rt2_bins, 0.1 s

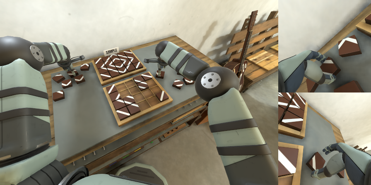R 681 -21 55, -1 -1 -100, 100 -10 -1, 65, tips 13 0 105, 20 78 106, 6 78 105, -8 34 55. L 597 524 31, 0 1 -100, -59 -81 -1, 45, tips 13 -9 105, 20 -67 105, 6 -67 105, -9 -34 53. Base. Camera 130 15 522, 61 10 -79, 17 -99 0

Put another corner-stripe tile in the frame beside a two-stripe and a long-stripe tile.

0 128 128 128 128 128 128 49 128 128 128 128 128 128 128 128 128 128 128 128 128 128 130 128 128 128 158 128 128 128 128 128 128 128 128 128 128 128 127 128 128 128
